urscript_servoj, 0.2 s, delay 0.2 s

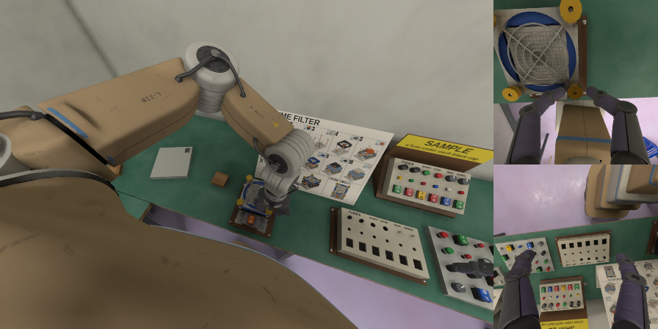R joints 146 60 -128 135 -80 26 69, 271 -365 312, 0 0 -100, 0 100 0, 126, tips 0 -74 146, 0 74 147. L joints 90 -4 -114 102 -66 -5 -66, 284 55 99, 0 0 -100, 16 -99 0, 32, tips 0 24 146, 0 -24 147. Torso joints 589. Base. Head 28 55. Camera 80 31 647, 50 27 -82, 47 -88 0
servoj([2.5435, 1.0443, -2.2308, 2.3643, -1.4040, 0.4549, 1.2034]) # right
rq_move(0) # right
set_thumb([0.000, -0.074, 0.146]) # right
set_index([0.000, 0.074, 0.147]) # right
servoj([1.5710, -0.0625, -1.9981, 1.7731, -1.1509, -0.0943, -1.1591]) # left
rq_move(191) # left
set_thumb([0.000, 0.024, 0.146]) # left
set_index([0.000, -0.024, 0.147]) # left
set_torso([0.589])
set_base([0.000, 0.000, 0.0000])
set_head([0.4903, 0.9595])

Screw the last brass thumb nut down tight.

servoj([2.5415, 1.0450, -2.2318, 2.3649, -1.4030, 0.4522, 1.2035]) # right
servoj([1.5102, -0.0395, -1.9247, 1.7548, -1.2357, -0.1311, -0.1883]) # left
rq_move(190) # left
set_index([0.000, -0.025, 0.147]) # left
set_base([0.000, 0.000, -0.0002])
